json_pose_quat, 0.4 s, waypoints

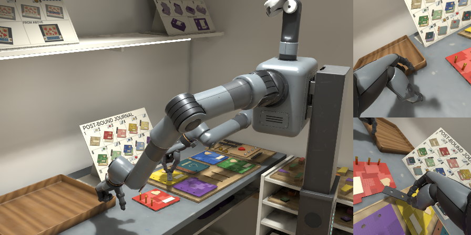R 510 -8 81, 5 2 -100, 95 30 5, 0, tips 17 38 123, 24 56 124, 6 45 63, -14 42 57. L 562 339 64, -6 -25 -97, -98 21 1, 48, tips 17 -2 123, 27 -90 125, 6 -44 75, -13 -40 67. Base. Camera -268 1542 806, 42 -87 -27, -90 -44 3
{"right": {"position": [0.510, -0.008, 0.081], "rotation": [0.013, 0.589, 0.807, 0.022], "gripper": 0.000, "thumb": [0.017, 0.038, 0.123], "index": [0.024, 0.056, 0.124], "middle": [0.006, 0.045, 0.063], "ring": [-0.014, 0.042, 0.057]}, "left": {"position": [0.562, 0.339, 0.064], "rotation": [0.102, 0.625, -0.770, 0.078], "gripper": 0.048, "thumb": [0.017, -0.002, 0.123], "index": [0.027, -0.090, 0.125], "middle": [0.006, -0.044, 0.075], "ring": [-0.013, -0.040, 0.067]}, "base": [0.000, 0.000, 0.000]}

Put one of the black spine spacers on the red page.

{"right": {"position": [0.522, 0.107, 0.082], "rotation": [0.008, 0.393, 0.919, 0.026], "thumb": [0.018, 0.049, 0.119], "index": [0.023, 0.045, 0.120], "ring": [-0.013, 0.042, 0.056]}, "left": {"thumb": [0.016, -0.002, 0.123]}}
